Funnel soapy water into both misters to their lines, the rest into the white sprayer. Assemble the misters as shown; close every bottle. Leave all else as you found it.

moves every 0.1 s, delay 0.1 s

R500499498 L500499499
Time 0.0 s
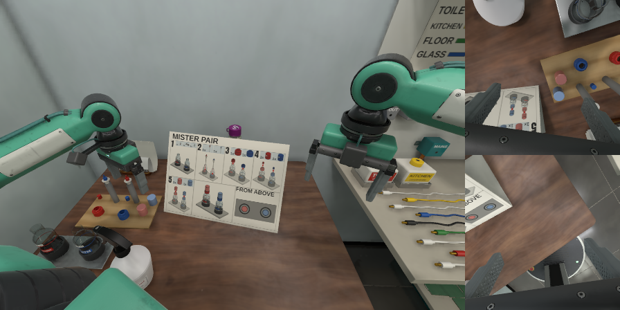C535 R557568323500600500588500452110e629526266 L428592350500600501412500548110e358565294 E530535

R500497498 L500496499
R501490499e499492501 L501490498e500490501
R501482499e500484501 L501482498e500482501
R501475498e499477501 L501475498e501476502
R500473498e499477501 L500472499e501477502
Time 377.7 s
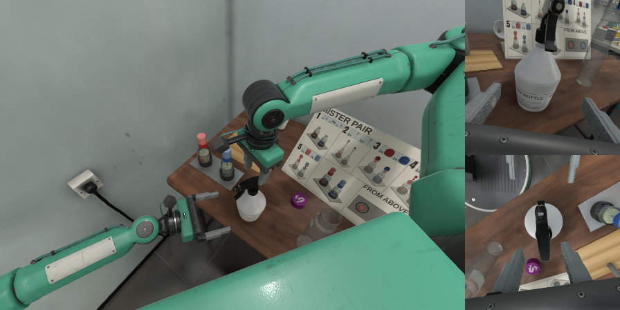C549 R517601324500600500444500583050e606534342 L494635315591520536537500407109e369611242 E482549

hold
hold
hold
hold
hold
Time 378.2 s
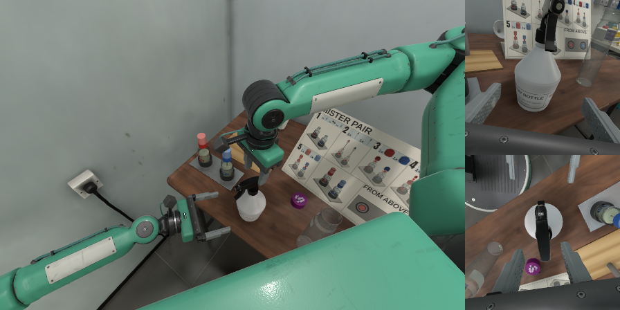C549 R517601324500600500444500583050e606534342 L494635315591520536537500407109e369611242 E482549

hold
hold
L511501506
L522504512
L528505515e517498536
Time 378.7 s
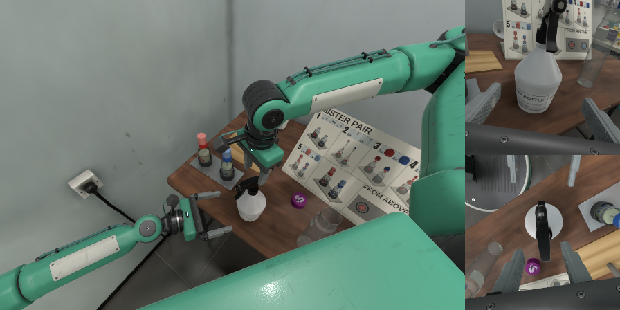C549 R517600324500600500444500583050e607534343 L497636317591520536537500407109e370611245 E482549

L527506514e517495537
L527505513e518494536
L528505511500500501500e519492536
L527505510
L527506509
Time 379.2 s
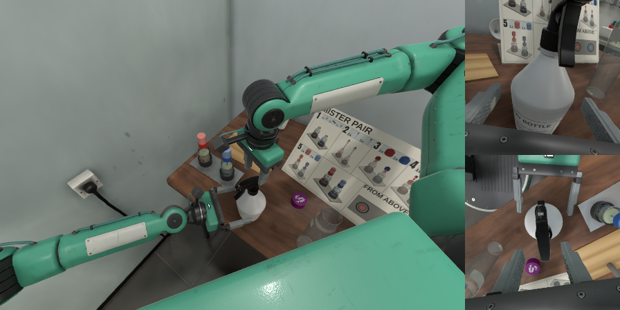C549 R517600324500600500444500583050e606533342 L512639324591520536536500407109e379609263 E482549

L524505508
L519503506e517488526
L511501503e510493514
L505499500e505498505
L501499499e502501500
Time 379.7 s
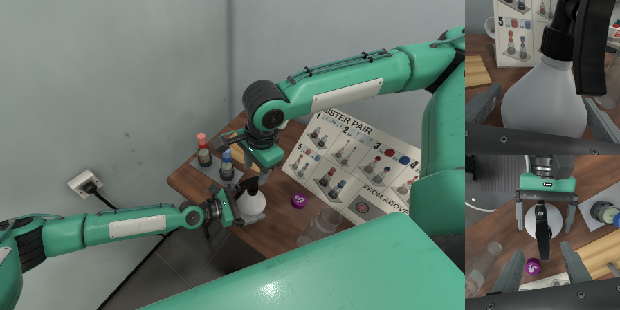C549 R517601324500600500444500583050e606534342 L521641328591520536536500407109e388603277 E482549

Le500502499
Le500502499
L500498498500500500496e500502499
Le500502498
L500499498500500500496
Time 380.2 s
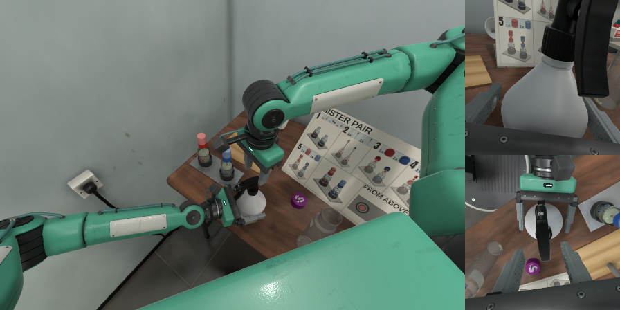C549 R517600324500600500444500583050e606534342 L521641328591520536536500407105e388603278 E482549

L500499498500500500496
L500499499500500500496
L500498499500500500496
hold
L500498498501500500496
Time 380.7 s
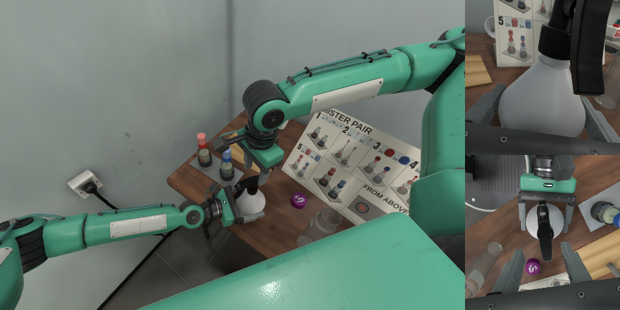C549 R517601324500600500444500583050e606534342 L521641328591520535536499407097e388604277 E482549

hold
L501498498500499500496
Le501500501
L501498499500500500496e500506496
L500499498e500507495
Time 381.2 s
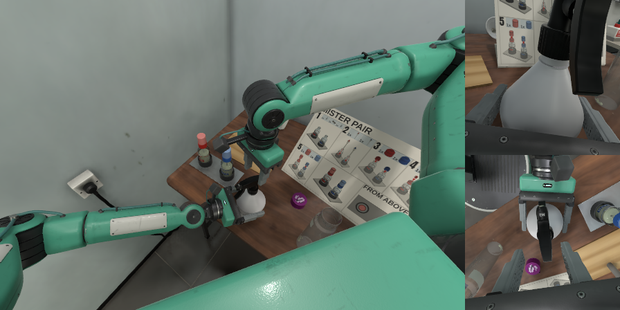C549 R517601324500600500444500583050e606533342 L522641328591520536537500407093e388602279 E482549

L499498499500500500496
L500498498
L500498498501500500506
hold
L500499499500500500500
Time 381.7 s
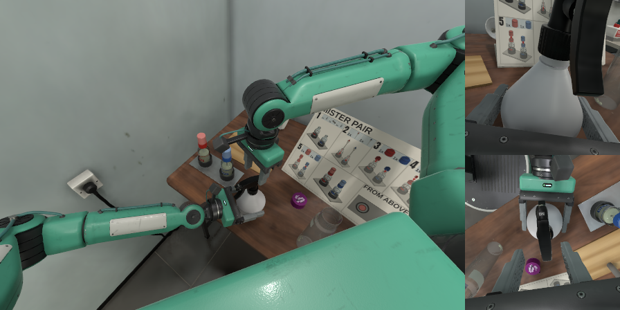C549 R517600324500600500444500583050e606533342 L522641328591520536537500407091e388602279 E482549

hold
hold
hold
R500511500500505500500
R501522501500510500500
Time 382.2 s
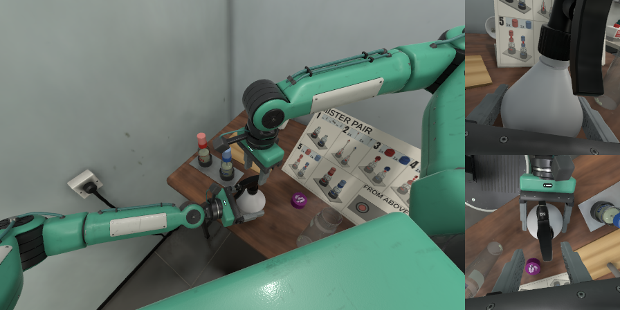C549 R517601324500600500444500583050e606533342 L522641328591520536537500407091e388603278 E482549

R502526501500508500500
R501525500
R500521499
R500517499e497506502
R500510499
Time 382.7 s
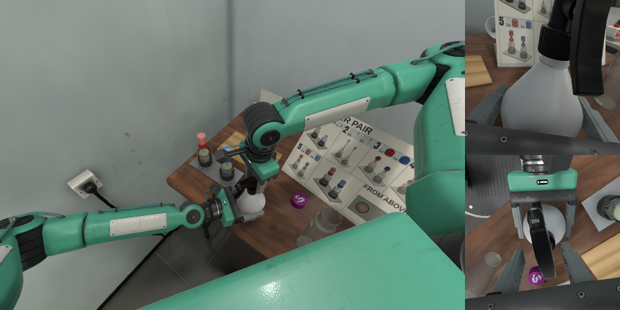C549 R517613325500600500452500588050e606540343 L521641328591520536537500407091e388603278 E482549

R499504499500500500460
R499500498500501500460
R500499499500500500460
R500499499
hold
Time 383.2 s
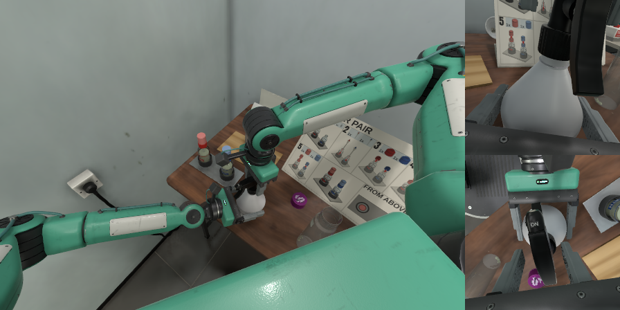C549 R517615325500600500452500588050e606541344 L522641328591520536537500407091e388602279 E482549

R499499499500500500460
R500499498500500500475
hold
R500500498500504500500
R500501498500522500500
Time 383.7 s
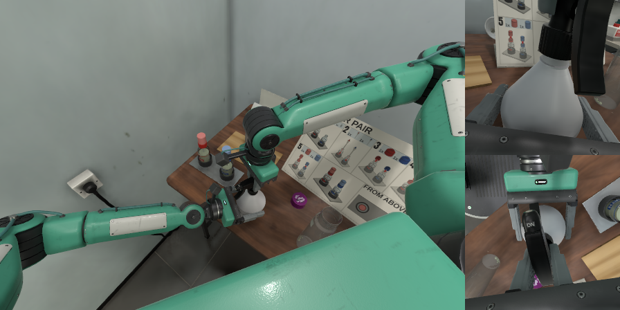C549 R517615325500600500452500588020e606541344 L522641328591520536537500407092e388602279 E482549

R500502498500541499500
R500502498500551499500e498502501
R500502499500553499500 Le500503497
R500502499500554499500
R501502498500555499500
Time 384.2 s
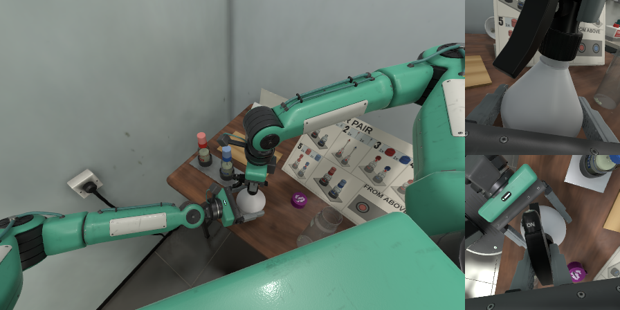C549 R517616325499600500526500597020e606542343 L522641328591520536537500407091e388603278 E482549

R501502498500555499500
R501502498500554499500
R501502499499554499500e499502501
R501502499499554498500 Le500501499
R501502498499555498500 L500498499
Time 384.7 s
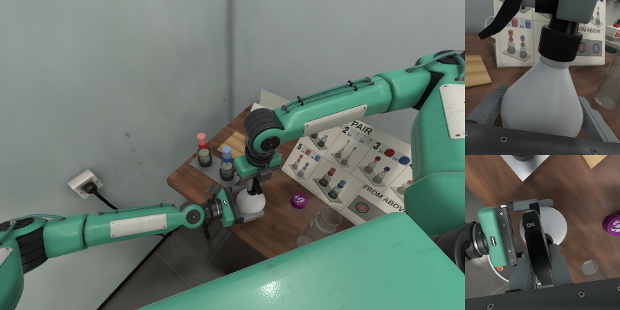C549 R517616325498600500594501533020e607545343 L522642328591520536537499407091e388604277 E482549

R501502498499554498500
R502502498499554499500e498504500
R502502498499554498500
R501502498499555498500
R501502498499551498530e497503502
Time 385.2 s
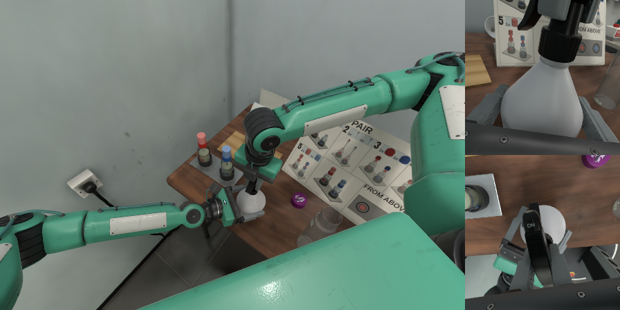C549 R517616325499600501581501441020e607545343 L522641328591520536537499407091e388601279 E482549

R501502498499533499500
R501501498
hold
R500494499
R499473499
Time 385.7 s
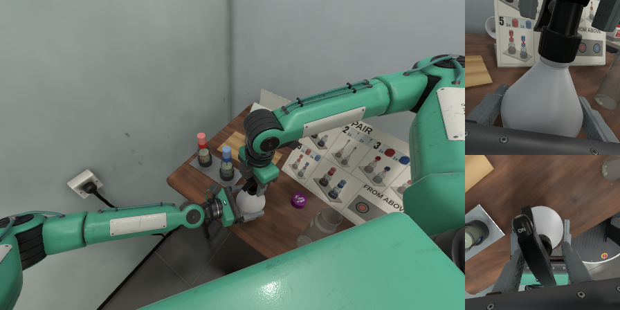C549 R517617325500600500552500415050e607546343 L521641328591520536537500407091e388602279 E482549

R499454499500497500500
R499463498500479500500
R499484498500458500500e499490499
R500498499500447500500
R500500500500445500500
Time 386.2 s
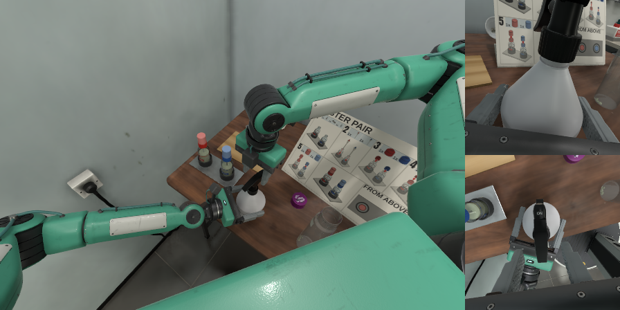C549 R517603325500600500581500441050e608539342 L522641328591520536537500407091e388602279 E482549

R500500499500445500500
R499500498500446500500e498502502
R499499498500447500500 Le501507493
R499499498501446500500 Le500504496
R499500499500445500500 Le500503499
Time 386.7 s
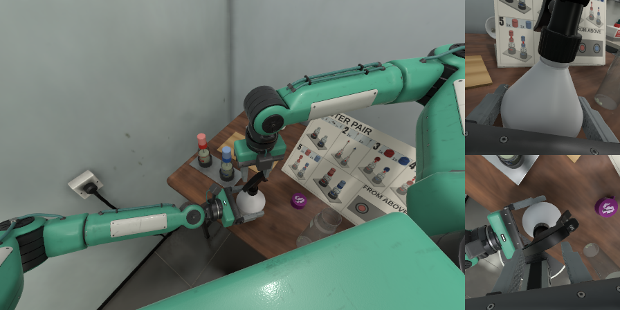C549 R517604325500600500594500535050e608541343 L522642329591520536537500407091e388603278 E482549

R499499499500445500500 Le500503498
R500499499500446500500 Le500503498
R500499498500446501500 Le500502498
R500499499500446501500 Le500502498
R500499499500446500500 Le500503498
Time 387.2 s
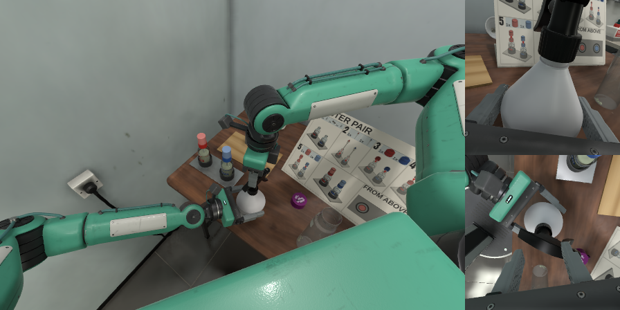C549 R517604325500600500523501597050e608542342 L522641328591520536537500407091e388603278 E482549

R499499499501446500500 Le500503498
R499502498500450500500 Le500503498
R500513498500467500500 Le500503498
R500525499500487500500 Le500503498
R500530499 Le500502498
